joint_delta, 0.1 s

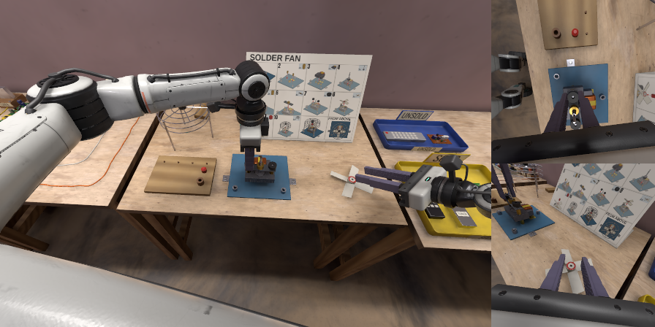R joints 22 50 -28 85 -84 46 -56, 573 -252 64, 52 64 -57, 77 -64 0, 37. L joints 79 22 -87 80 80 -87 -18, 516 94 93, 0 0 -100, 97 23 0, 23. Torso joints 378. Base. Head 13 51. Camera 144 17 561, 61 14 -78, 23 -97 0

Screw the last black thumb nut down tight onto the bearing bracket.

R500500500500500500500500 L504499494497504499229492 B500500500 E499500
